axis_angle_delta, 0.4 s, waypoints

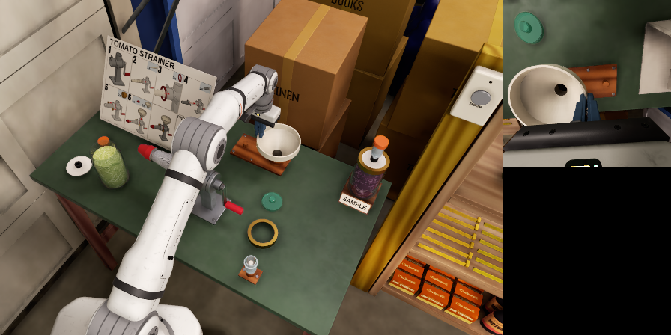R 735 -222 110, -1 0 -100, 40 92 0, 2. Camera -137 -260 1111, 59 4 -81, 9 -100 2

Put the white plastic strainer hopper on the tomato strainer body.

position: -1.1 1.3 5.3; rotation: -0.90 -0.20 0.39 0.2; gripper: 0.3
